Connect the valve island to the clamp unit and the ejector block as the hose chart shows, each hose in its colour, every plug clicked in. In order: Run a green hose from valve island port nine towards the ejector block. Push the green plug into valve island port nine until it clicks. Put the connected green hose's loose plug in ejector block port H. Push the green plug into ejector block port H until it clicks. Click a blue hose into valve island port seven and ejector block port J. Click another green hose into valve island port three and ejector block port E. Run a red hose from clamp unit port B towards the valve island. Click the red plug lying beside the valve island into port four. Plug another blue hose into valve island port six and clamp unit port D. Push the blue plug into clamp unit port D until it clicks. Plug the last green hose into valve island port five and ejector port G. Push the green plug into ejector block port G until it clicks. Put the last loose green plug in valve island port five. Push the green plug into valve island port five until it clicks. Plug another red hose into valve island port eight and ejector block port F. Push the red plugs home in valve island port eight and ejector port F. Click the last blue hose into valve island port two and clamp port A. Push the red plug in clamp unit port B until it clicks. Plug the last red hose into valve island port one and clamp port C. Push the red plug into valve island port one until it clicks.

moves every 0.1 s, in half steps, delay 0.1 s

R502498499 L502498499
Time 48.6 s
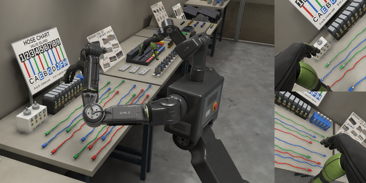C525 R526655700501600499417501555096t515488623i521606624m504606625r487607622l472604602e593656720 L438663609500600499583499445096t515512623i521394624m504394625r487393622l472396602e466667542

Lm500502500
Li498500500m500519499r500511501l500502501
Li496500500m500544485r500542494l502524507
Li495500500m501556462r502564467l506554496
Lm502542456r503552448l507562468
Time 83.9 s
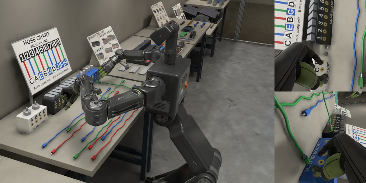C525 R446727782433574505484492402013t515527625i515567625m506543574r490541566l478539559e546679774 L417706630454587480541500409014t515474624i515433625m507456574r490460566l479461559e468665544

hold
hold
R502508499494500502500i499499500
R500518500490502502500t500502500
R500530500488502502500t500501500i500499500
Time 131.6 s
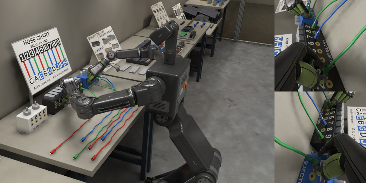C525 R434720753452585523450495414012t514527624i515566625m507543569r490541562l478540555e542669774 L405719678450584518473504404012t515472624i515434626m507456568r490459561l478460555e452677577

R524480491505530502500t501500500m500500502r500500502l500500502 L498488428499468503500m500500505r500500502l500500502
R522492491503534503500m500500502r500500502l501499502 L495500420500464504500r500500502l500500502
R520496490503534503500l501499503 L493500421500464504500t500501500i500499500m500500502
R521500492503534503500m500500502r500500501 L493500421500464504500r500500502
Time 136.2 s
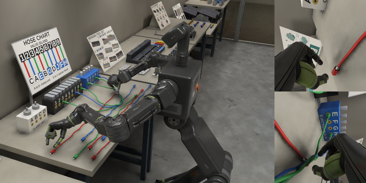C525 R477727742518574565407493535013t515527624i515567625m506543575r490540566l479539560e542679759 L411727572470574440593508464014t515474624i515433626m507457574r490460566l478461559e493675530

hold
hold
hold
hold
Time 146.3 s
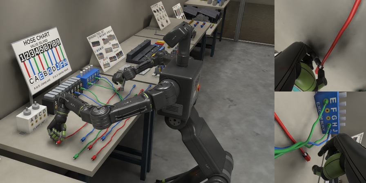C525 R483727754518574565407492535013t515527624i515567625m506543575r490540566l479539560e553678765 L418733583522551417566429474003t517467606i518441608m506456563r490457557l478459552e472680561

L502500499501500504500i502508496
L502498499504500509500t501491495m500499499
L502498499506500517500
L504496499509500522500e512492470
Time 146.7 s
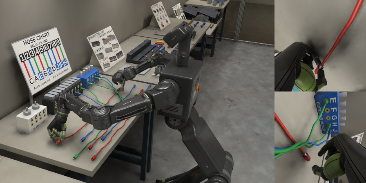C525 R483727754518574565407492535013t515527624i515567625m506543575r490540566l479539560e553678765 L417733583519553418569433473003t517466606i519441607m506455563r490457556l478459551e473680559

L504496499511500528500t501494497i500505497
L501494497511500530500t500497499i499503499
L504496499514500531500i500503499m500500501
L504496499514500531500t500497498
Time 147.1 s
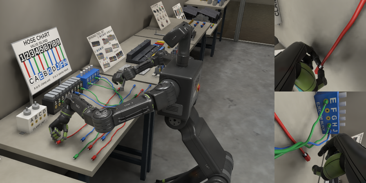C525 R483727754518574565407492535013t515527624i515567625m506543575r490540566l479539560e553678765 L417733583507563422581451468003t517466606i518441608m506455562r490457556l478459551e477680550

L504498499514500531500l501500501
L504498499514500531500
L504498499512500532500
L504498499512502532500
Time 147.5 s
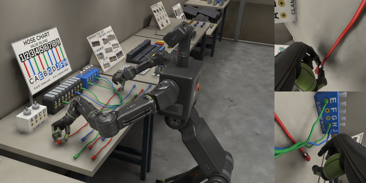C525 R483727754518574565407492535013t515527624i515567625m506543575r490540566l479539560e553678765 L417734583491570430590475464004t517467606i519441608m506455563r490457556l478459551e482680543

L504498500513502527500
L504496499510500522500
L502498499506500517500
L503498501505500513500
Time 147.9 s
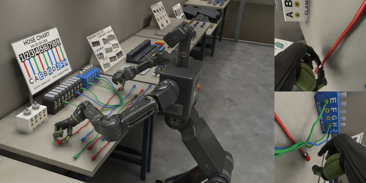C525 R483727754518574565407492535013t515527624i515567625m506543575r490540566l479539560e553678765 L417733583477573436592495462004t517467606i519441608m506455563r490457556l478459551e486681539

hold
hold
L502496499502500506500
L502496499504500511500
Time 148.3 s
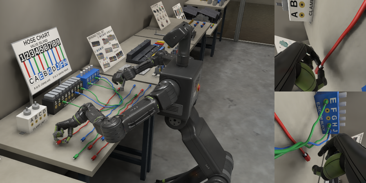C525 R483727754518574565407492535013t515527624i515567625m506543575r490540566l479539560e553678765 L417734583474573437592500462004t517467606i519441608m506455563r490457556l478459551e487681538

L504498499507500519500
L504500499509500524500
L504498499513500529500
L504498499515500533500
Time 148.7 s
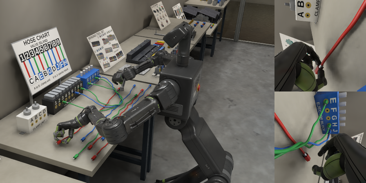C525 R483727754518574565407492535013t515527624i515567625m506543575r490540566l479539560e553678765 L416734583463572441591516462004t517467606i519441608m506455563r490457556l478459551e490682535

L504498500512502532500
L504498499510502526500
L502498499507500519500
L502498499505500513500
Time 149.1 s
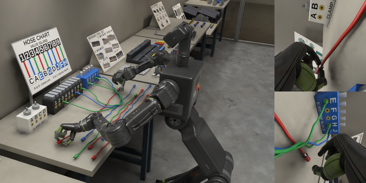C525 R483727754518574565407492535013t515527624i515567625m506543575r490540566l479539560e553678765 L416733583448568448585538464004t517467606i519441608m506455563r490457556l478459551e493684533

L503498501503500507500
hold
hold
hold
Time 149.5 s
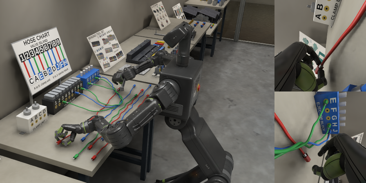C525 R483727754518574565407492535013t515527624i515567625m506543575r490540566l479539560e553678765 L416733583445566449583543465004t517467606i519441608m506455563r490457556l478459551e493685533

R499506503497498497500i500499500
R497516503495496491500t500501500i500501500
R495528504495494487500t501506499i501496499m500500499r500500499
R495534504494494485500t500501500i500501500r500499500
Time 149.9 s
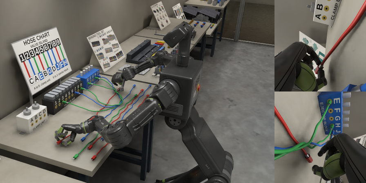C525 R482730754521574563405499532012t515528624i515567625m506543574r490540566l479539560e552678765 L416733583445566449583543465004t517467606i519441608m506455563r490457556l478459551e493685533

R497530503496496491500t500506498i500494499r500500499l500500499e492500497
R500524500t501511497i501490498m500500497r500500497l500500498e495500498
R502512499t501514496i502486496l501500497e497506497
Rt499494501i499504501m500500501r500500501l500500501
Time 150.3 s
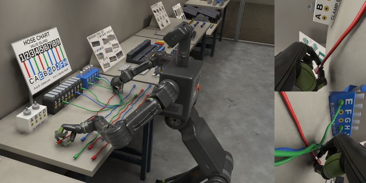C525 R481736754523574563405503531001t515536622i516561624m506543571r490540564l479539558e551679764 L416733583445566449583543465004t517467606i519441608m506455563r490457556l478459551e493685533

Rt500491502i499506502
Rt500495501i499504501
Rt501507499i501494499m500501499r500500499l500501499
Rt502516496i502486496m500500497r500500497l501500497
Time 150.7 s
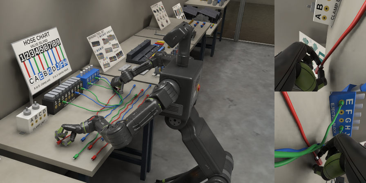C525 R481736754523574563405503531008t515531624i516564625m506543573r490540565l478539559e551679764 L416733583445566449583543465004t517467606i519441608m506455563r490457556l478459551e493685533

Rt501517495i502485495m500500497l501501497
Rt501511497i502490497m500500497r500500497l501501497
Rt500508498i501493498m500500497r500500497
Ri501492498m500500497l500500498
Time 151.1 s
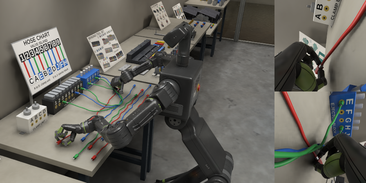C525 R481736754523574563405503531001t515536623i516560624m506543569r490540562l479540555e552679764 L416733583445566449583543465004t517467606i519441608m506455563r490457556l478459551e493685533

Rt501510497i501490497m500500497r500500497l500500498
Rm500500497l500500498
Rt501511497i502489497m500500497r500501497l500501498
Ri502489496m500500497l500501498
R503496501t501514495i502486495 L502496499t501496498i501505498m500501500
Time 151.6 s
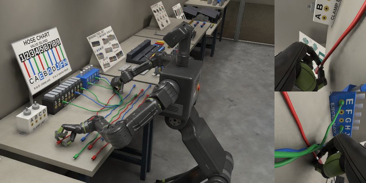C525 R481736754523574563405503531001t515536623i516560625m506544565r490541558l479541553e551679764 L416733583445566449583543465004t517467606i519441608m506455563r490457556l478459551e493685533

R503484501t501516494i502484494m500501498r500501499l500501499 L502484499e497488499
R502466499t502517494i503483494l500501499 L502468499
R502442495500498500500m500501499r499501499 L503454501l500500499
R504426488502492499500t502518493r499501499 L504446500498504501500
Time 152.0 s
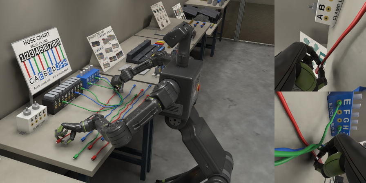C525 R481731754523575563405503531001t515536623i516560625m506544563r490542557l478542551e552676765 L416729583445566449583543465003t518467606i519441608m506455563r490457556l478459551e493682532

R505418468504482500500i502482493 L511436500496510501500
R507416450507474502500t502519493i502481492r500501499 L518428502492516501500
R509416439510470503500e492464501 L525424503488524502500
R509418434510466503500e489458498 L529428504484530504500
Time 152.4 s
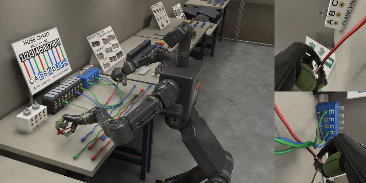C525 R482714746512572568401501516001t516537623i516560625m506545563r490543556l478542551e552670766 L418716584440564452580541456003t518467606i519441608m506455563r490457556l478459551e498675526

R508420433509464501500 L534428504482532505500t500495497i500505497m500499499
R509420434509464501500 L534428504484532502500
R509420434510464503500 L532428505484532502500t500493497i501506497
R507422435510464503500 L530426506484532502500t500492496i501507497
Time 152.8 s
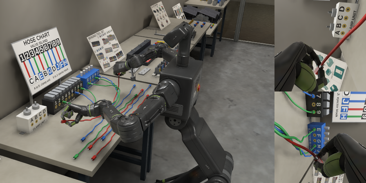C525 R482697732492567574401499489001t516537624i516560625m506545563r490543556l478542551e549662765 L424700585428557460565536434003t518467606i518441607m506455562r490457556l478459551e509665519

R504426437509466501500 L529430504484532502500t501491495i502508496
R497432437507464502500 L527434505484534502500t501490495i502509496
R485448439504464500500 L520442507484534502500t501489494i502510494
R472466442502464499500e483480489 L513452512485534499500i501510495
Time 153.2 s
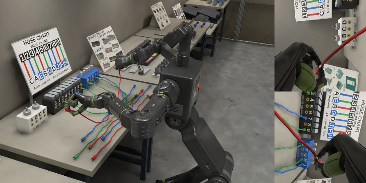C525 R481681718471562573407499463001t516537624i516560625m506545563r490543556l478542551e545655762 L430686586419551472547527416003t518466606i519442607m506454562r490457556l478459551e520658515

R450492448499464498500e483492489 L500466517486532497500t501488494i501511494
R431516454497464497500 L487480522487532494500i502511495
R419536462494468496500 L471498530488534492500
R413548469494470496500 L458514535488534492500
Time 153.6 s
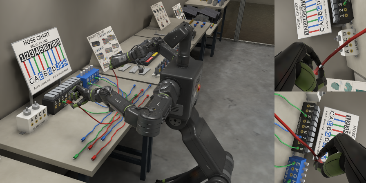C525 R469681706454563562420501440001t516537624i516560625m506545563r490543556l478542551e540656759 L428680591415552487525517405003t518466606i518442607m506454562r490457556l478459551e519657515

R413554473492472495500 L443536541489532489500
R413554473492472495500 L434550545491532486500
R413554473492472495500 L429556549490532485500e410560550
R415554473492472495500 L429556549490532485500e411552560
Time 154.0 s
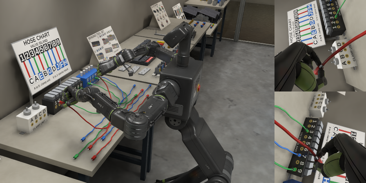C525 R449693699446568549434501425001t516537624i516560625m506545563r490543556l478542551e533663755 L415689600420559503503509400003t518466606i519442608m506454562r490457556l478459551e502668523

R415554473492472495500 L431556550490532485500
R415556473492472495500 L431556550490530485500
R415556473492472495500 L429556549491530486500
R417554474492474497500 L430556546491530486500
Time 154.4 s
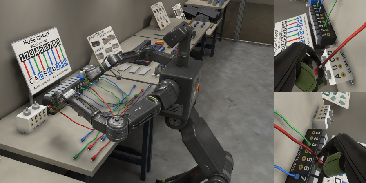C525 R430704692441574533450499413001t516537624i516560625m506545563r490543556l478542551e524668746 L400703611430569516481503402003t518466606i519442608m506454562r490457556l478459551e484679540

R428554480492478497500 L440554540491524488500
R442550488493482498500 L452550531493518492500
R462544495496490500500 L469540518
R481532501 L485528510497502499500
